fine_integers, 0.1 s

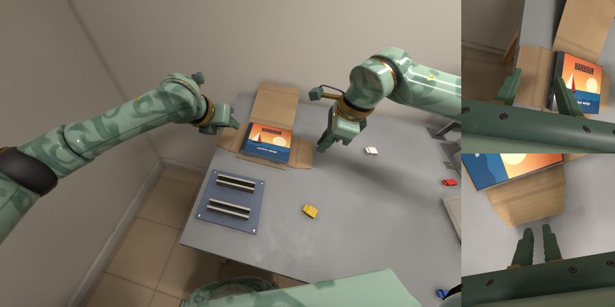R 460 -314 48, 3 7 -100, 87 -49 -1, 16. L 564 -55 62, 39 -49 -78, -44 -84 31, 51. Base. Head -9 53. Camera 190 -11 428, 59 -9 -80, -15 -99 0
45957,-31421,4806,-26752,-15584,-1007,1578,56429,-5550,6247,25634,-5010,7079,5117,0,0,0,-1499,9317

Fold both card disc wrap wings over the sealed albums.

45616,-32027,2372,-27199,-15597,19,1578,57263,-4168,3853,25582,-4738,6677,5117,3,-1,2,-1494,9314
